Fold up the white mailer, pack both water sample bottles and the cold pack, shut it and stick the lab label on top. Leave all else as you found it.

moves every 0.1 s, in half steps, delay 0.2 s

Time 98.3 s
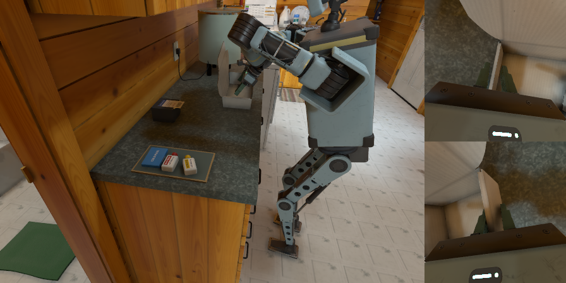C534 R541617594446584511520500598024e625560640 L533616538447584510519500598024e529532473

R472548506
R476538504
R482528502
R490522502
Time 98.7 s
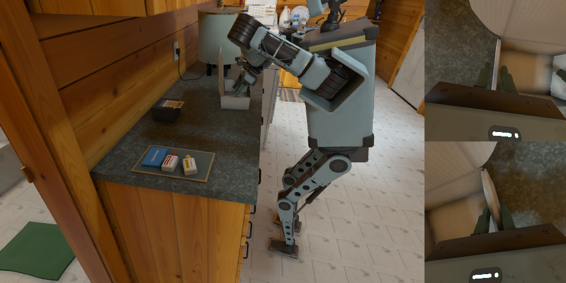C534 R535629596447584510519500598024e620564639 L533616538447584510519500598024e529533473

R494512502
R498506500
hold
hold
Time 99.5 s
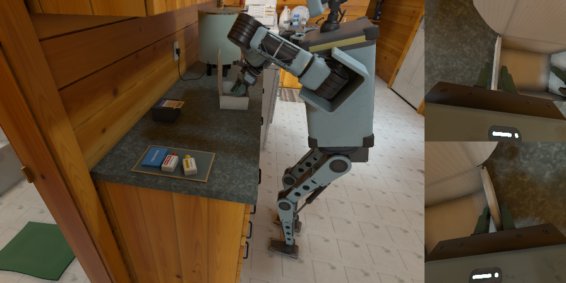C534 R532634596446584507513500599024e619567638 L533616538447584510519500598024e529533473

hold
hold
hold
R500504502
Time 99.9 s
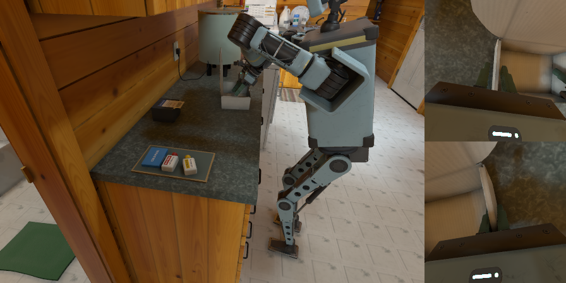C534 R534635597446584504508500600009e621567639 L533616538447584510519500598024e529533473

R500510502
R500516500500500500497
R500516500500500500506
hold
hold
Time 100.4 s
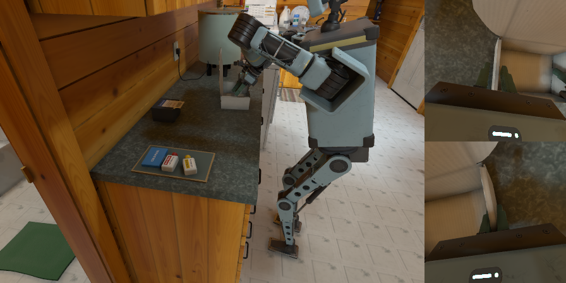C534 R534635597446584505508500600009e621567639 L533616538447584510519500598024e529533473

L498500500
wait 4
R500522502
R500528500
R500534500
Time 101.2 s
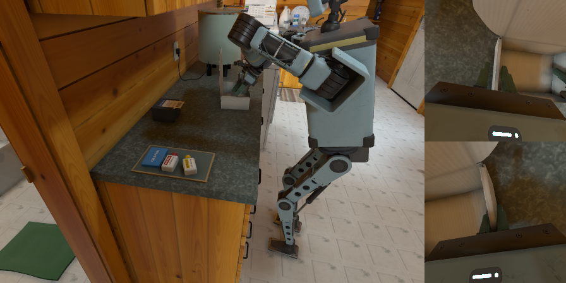C534 R534635597446584505508500600009e621567639 L533616538447584510519500598024e529533473

R500536500
R502536500
hold
hold
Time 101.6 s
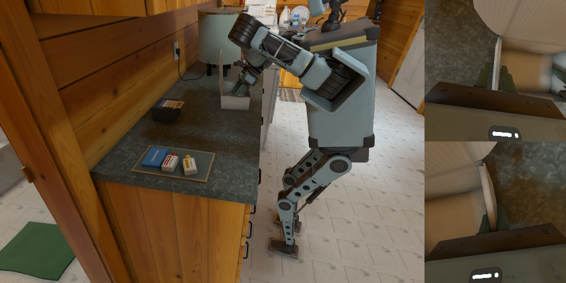C534 R534636597446584505508499600009e621568639 L533616538447584510519500598024e529533473

hold
hold
hold
R500532502498500500510
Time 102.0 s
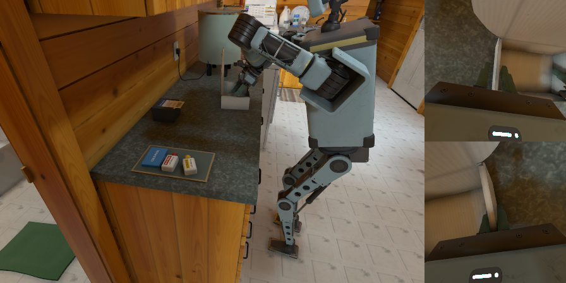C534 R534636597446584505508499600009e621568639 L533616538447584510519500598024e529533473

hold
R500528502
hold
hold
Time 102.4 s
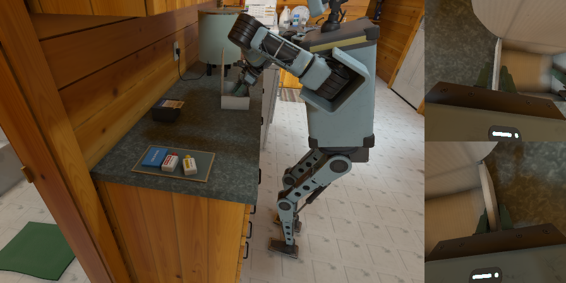C534 R534636597447585504508500600019e621568639 L533616538447584510519500598024e529533473

R498530504502502506492
R498534504
R498534502500502504500e498514498
Re498512498
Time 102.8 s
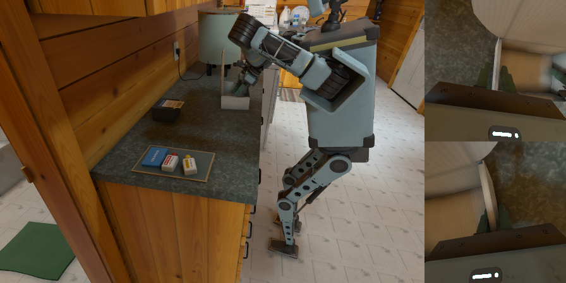C534 R534636597447585504508500600011e621568639 L533616538447584511519500598024e529533473

hold
hold
hold
R498536502
R498538502
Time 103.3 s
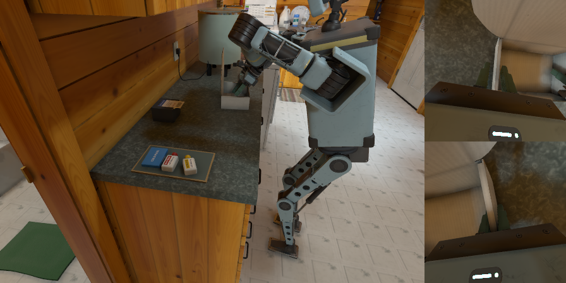C534 R534637596448586504508500600011e620567639 L533616538447584510519500598024e529532473

R498542502
R498544502
hold
hold
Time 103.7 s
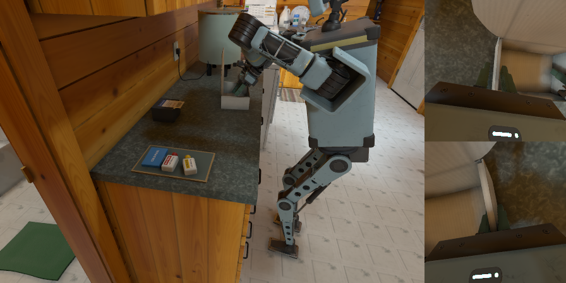C534 R534637596449586504508500600011e620567639 L533616538447584510519500598024e529532473

hold
R494540502502502512511
R492536502504502516520
R492534504508502518500
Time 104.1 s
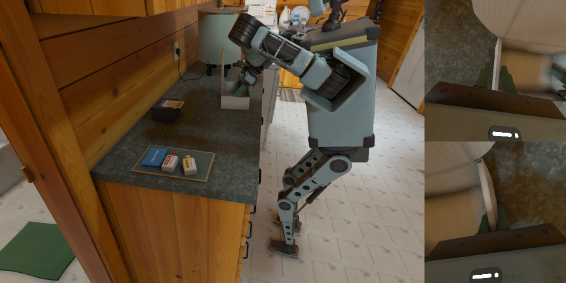C534 R534637596449586504508501600011e620567639 L533616538447584510519500598024e529533473

R492534508514500518500
R494534510520500516500
R494534512522502514500
R496536508516502512500
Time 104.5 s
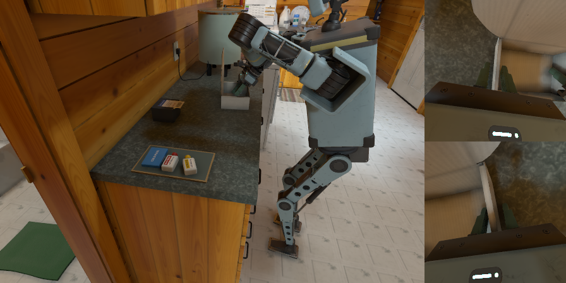C534 R533636597444583507507496600031e621568639 L533616538447584510519500598024e529532473

R496538504508502510500
hold
hold
R498526500498502508503
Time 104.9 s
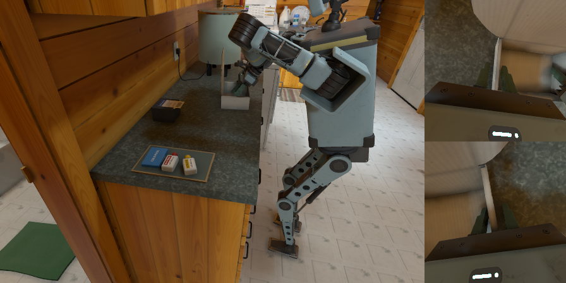C534 R533635598443581515507487599031e619568638 L533616538447584510519500598024e529532473

R500512498494502504505
R504496496486504500500
R506482492480504498500
R504480494486502500500e512484504
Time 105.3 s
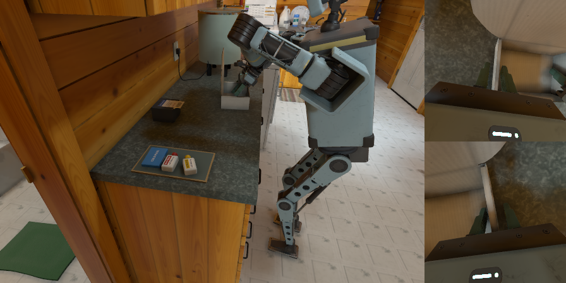C534 R534636598445583511507492599036e620568639 L533616538447584510519500598024e529533473

hold
hold
hold
hold
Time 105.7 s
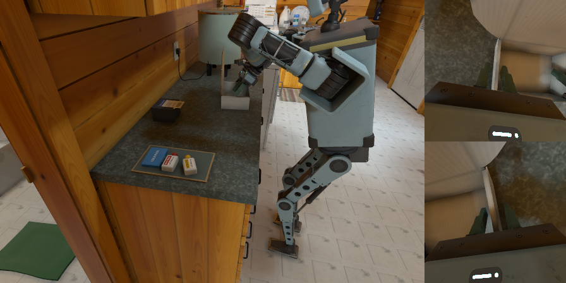C534 R534632597446584505508500600036e622565639 L533615538446584511519500598024e529532473

hold
R520470498 L502528504498488502509
R540440496 L500554508494478506500
R544436496 L494564506488484510500
R536450498498500498500 L486560498484496512500
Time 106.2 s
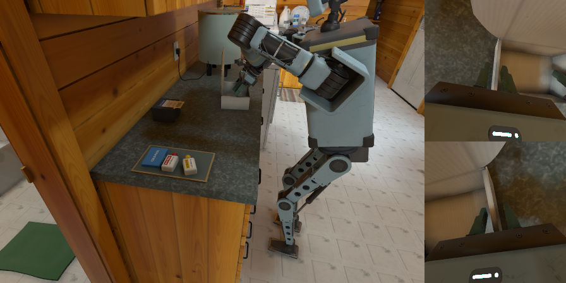C534 R536630596446584505508500600036e624564640 L532617538446584508516501599031e529534475

R526462496 L484548494486500510500e512526538
R518470496 L488536494490502508500
R510484498 L494518498494502504500
hold
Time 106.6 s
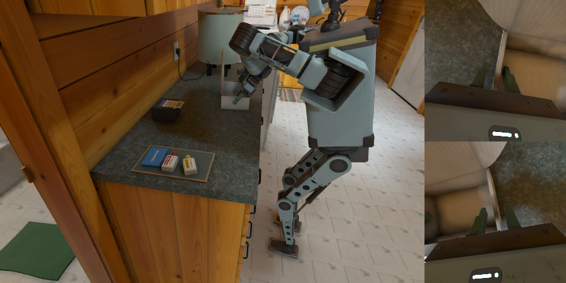C534 R544618596446584504508500600036e631560642 L530630539439579496509511599033e532542486

L500502500
R500504500
hold
hold
hold
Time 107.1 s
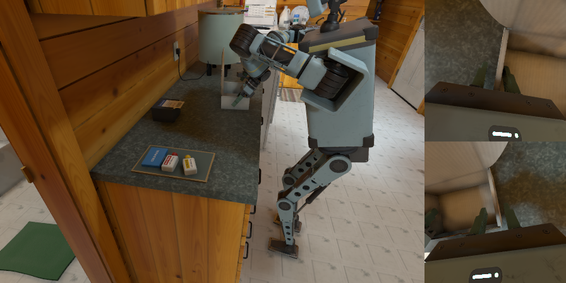C534 R545616596446584504508500600036e633559642 L529632538438578495509514599033e532543488

hold
R500500500 L500500500
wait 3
L502512500500498500500
L504522498
L502526498
L500524500
